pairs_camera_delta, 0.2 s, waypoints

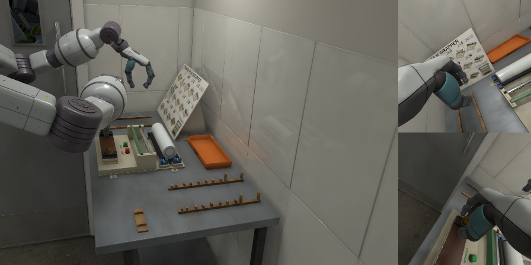R -392 -11 1496, -5 92 39, -31 -39 87, 36, tips 21 30 153, 34 86 155, 9 86 155. L -272 -221 1622, -6 92 38, -95 7 -30, 41, tips 21 -27 153, 33 -88 154, 9 -89 154. Base. Camera 1476, 5 -92 -39

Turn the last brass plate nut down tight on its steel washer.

R: position x=+0 y=-6 z=-3 rotation rx=+0.1 ry=-1.4 rz=-0.6 grip=+1 thumb thumb_x=+0 thumb_y=+0 thumb_z=+0 index index_x=+0 index_y=+0 index_z=+0 middle middle_x=+0 middle_y=+0 middle_z=+0 | L: position x=+0 y=+0 z=+0 grip=-1 thumb thumb_x=+0 thumb_y=+0 thumb_z=+0 index index_x=+0 index_y=+0 index_z=+0 middle middle_x=+0 middle_y=+0 middle_z=+0 | base forward=+0 left=+0 turn_left=+0.0
